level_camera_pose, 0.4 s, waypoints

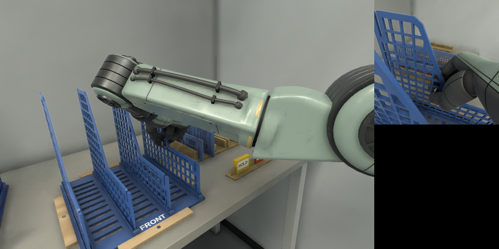R -79 218 540, -23 87 44, 80 -8 59, 0, tips 19 45 148, 31 64 150, 8 63 149, -13 52 67. Camera 325, -1 31 95, 100 5 0
R480555385477587544580492559000t500500500i500500500m500500500r500500500

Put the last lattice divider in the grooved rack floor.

R480556385t504535484i496482492m498484491r500499502
